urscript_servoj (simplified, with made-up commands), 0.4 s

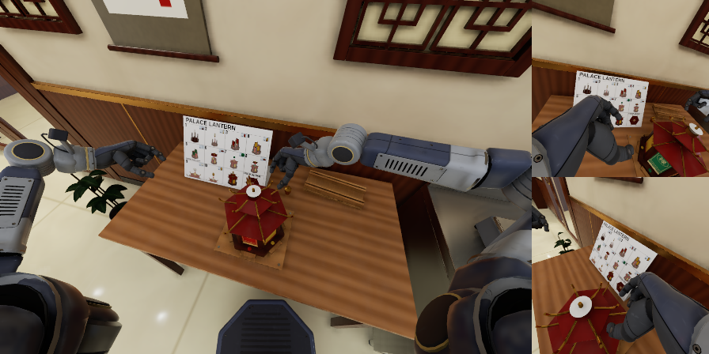R joints 45 94 -98 104 87 -39 54, 475 -28 299, -22 45 -86, 95 31 -8, 35, tips 14 12 125, 15 81 125, 7 43 74, -10 40 66, -21 39 60. L joints 79 64 -67 77 114 -77 -1, 488 333 333, -11 -78 -61, -99 14 0, 33, tips 15 -14 124, 15 -80 125, 6 -43 74, -10 -40 66, -21 -39 59. Torso joints 644. Base. Camera 110 1 740, 64 0 -77, 1 -100 0
right: servoj([0.7795, 1.6384, -1.7143, 1.8149, 1.5189, -0.6760, 0.9498])
right: rq_move(161)
right: set_thumb([0.014, 0.012, 0.125])
right: set_index([0.015, 0.081, 0.125])
right: set_middle([0.007, 0.043, 0.074])
right: set_ring([-0.010, 0.040, 0.066])
right: set_little([-0.021, 0.039, 0.060])
left: servoj([1.3843, 1.1186, -1.1672, 1.3360, 1.9826, -1.3474, -0.0176])
left: rq_move(167)
left: set_thumb([0.015, -0.014, 0.124])
left: set_index([0.015, -0.080, 0.125])
left: set_middle([0.006, -0.043, 0.074])
left: set_ring([-0.010, -0.040, 0.066])
left: set_little([-0.021, -0.039, 0.059])
set_torso([0.644])
set_base([0.000, 0.000, 0.0000])

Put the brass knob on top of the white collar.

right: servoj([0.7442, 1.4872, -1.7216, 1.5401, 1.6791, -0.7171, 0.2984])
right: set_thumb([0.015, 0.012, 0.125])
right: set_middle([0.007, 0.043, 0.073])
right: set_little([-0.021, 0.039, 0.059])
left: set_index([0.015, -0.079, 0.125])
left: set_middle([0.006, -0.044, 0.073])
set_base([0.000, 0.000, 0.0001])
